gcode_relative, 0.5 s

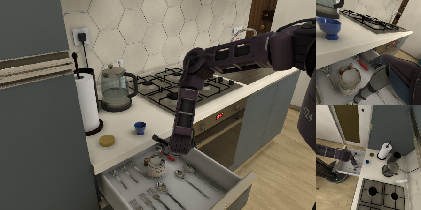R 400 -326 837, 38 -14 -91, -34 -94 1, 81, tips 13 -10 103, 18 89 104, 3 90 105, -11 90 102, -24 88 86. Camera 380 349 1422, 7 -88 -47, -100 -8 0

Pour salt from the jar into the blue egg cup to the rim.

G91 G1 X8.2 Y-3.7 Z-13.7 A-0.8 B-3.1 C-0.2 S80.6
